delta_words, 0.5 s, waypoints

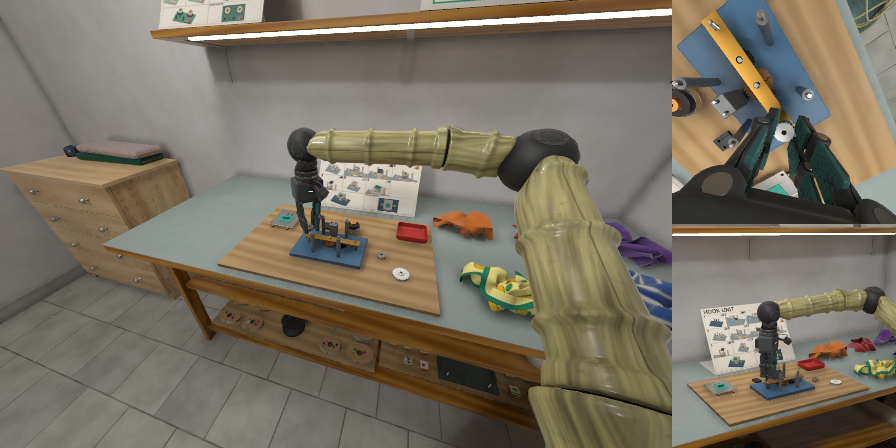R -82 368 582, -1 100 -1, -92 -1 -40, 23. Base. Head -7 32. Camera 466, 0 54 84, 100 0 0

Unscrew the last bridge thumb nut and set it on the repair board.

R left 63 down 9 away 18 tipaway 1 cw 22 close 5 B500500500
